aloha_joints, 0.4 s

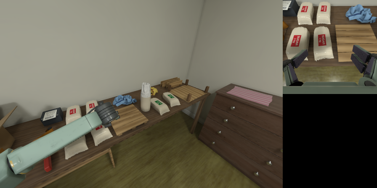R joints -64 95 76 133 120 88 -78, 734 7 171, 69 11 -72, 16 -99 1, 120. Torso joints 601. Base. Camera 240 -34 597, 81 -32 -48, -37 -93 0
[-1.114, 1.658, 1.329, 2.323, 2.092, 1.527, -1.367, 1.00, 0.601, 0.000, 0.000, 0.000]

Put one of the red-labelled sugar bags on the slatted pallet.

[-1.101, 1.581, 1.509, 2.173, 2.350, 1.419, -1.370, 1.00, 0.601, 0.000, 0.000, 0.000]
